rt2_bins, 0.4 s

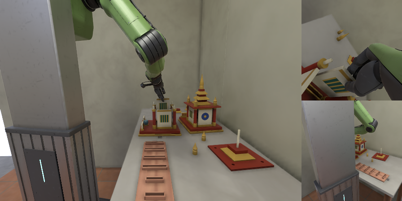R 372 -365 188, 21 -36 -91, 96 23 13, 2, tips 16 38 124, 25 55 125, 7 55 126, -10 36 63. Base. Camera -508 -467 354, 96 20 -19, 20 -98 -3

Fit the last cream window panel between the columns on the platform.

0 128 128 108 128 129 126 254 128 128 128 128 128 128 128 128 128 128 128 128 128 128 128
